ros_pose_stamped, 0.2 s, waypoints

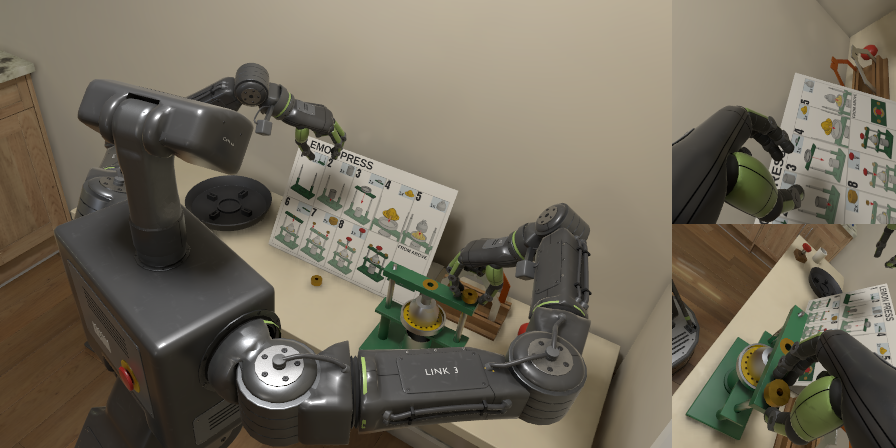R 518 -188 242, 0 0 -100, -25 97 0, 31, tips 15 24 124, 24 69 125, 6 70 125, -10 40 66, -21 39 59. L 522 239 333, 31 2 -95, -73 64 -23, 34, tips 14 -22 124, 24 -71 125, 6 -71 125, -10 -40 66, -21 -39 60. Base. Camera -208 -533 977, 56 55 -62, 73 -68 7
right_pose: {position: {x: 0.5177, y: -0.1878, z: 0.2424}, orientation: {x: 0.125, y: -0.992, z: 0.001, w: 0.003}}
right_gripper: {position: 0.0311}
right_thumb: {thumb_x: 0.0146, thumb_y: 0.0235, thumb_z: 0.1241}
right_index: {index_x: 0.0238, index_y: 0.0694, index_z: 0.1254}
right_middle: {middle_x: 0.0065, middle_y: 0.0699, middle_z: 0.1250}
right_ring: {ring_x: -0.0096, ring_y: 0.0403, ring_z: 0.0659}
right_little: {little_x: -0.0210, little_y: 0.0393, little_z: 0.0593}
left_pose: {position: {x: 0.5219, y: 0.2387, z: 0.3334}, orientation: {x: -0.418, y: 0.895, z: -0.060, w: 0.147}}
left_gripper: {position: 0.0341}
left_thumb: {thumb_x: 0.0145, thumb_y: -0.0221, thumb_z: 0.1242}
left_index: {index_x: 0.0237, index_y: -0.0714, index_z: 0.1250}
left_middle: {middle_x: 0.0060, middle_y: -0.0711, middle_z: 0.1251}
left_ring: {ring_x: -0.0096, ring_y: -0.0399, ring_z: 0.0657}
left_little: {little_x: -0.0215, little_y: -0.0388, little_z: 0.0596}
base: {forward: 0.0000, left: 0.0000, turn_left: 0.000}

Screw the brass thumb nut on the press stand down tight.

right_pose: {position: {x: 0.5177, y: -0.1878, z: 0.2423}, orientation: {x: 0.125, y: -0.992, z: 0.001, w: 0.003}}
right_gripper: {position: 0.0223}
right_thumb: {thumb_x: 0.0146, thumb_y: 0.0275, thumb_z: 0.1241}
right_index: {index_x: 0.0238, index_y: 0.0644, index_z: 0.1254}
right_middle: {middle_x: 0.0065, middle_y: 0.0649, middle_z: 0.1250}
right_ring: {ring_x: -0.0097, ring_y: 0.0403, ring_z: 0.0654}
right_little: {little_x: -0.0209, little_y: 0.0389, little_z: 0.0575}
left_pose: {position: {x: 0.5214, y: 0.2385, z: 0.3337}, orientation: {x: -0.418, y: 0.895, z: -0.060, w: 0.147}}
left_gripper: {position: 0.0353}
left_thumb: {thumb_x: 0.0146, thumb_y: -0.0214, thumb_z: 0.1242}
left_index: {index_x: 0.0237, index_y: -0.0719, index_z: 0.1251}
left_middle: {middle_x: 0.0059, middle_y: -0.0705, middle_z: 0.1247}
left_ring: {ring_x: -0.0096, ring_y: -0.0398, ring_z: 0.0656}
left_little: {little_x: -0.0218, little_y: -0.0398, little_z: 0.0583}
base: {forward: -0.0001, left: 0.0000, turn_left: 0.000}
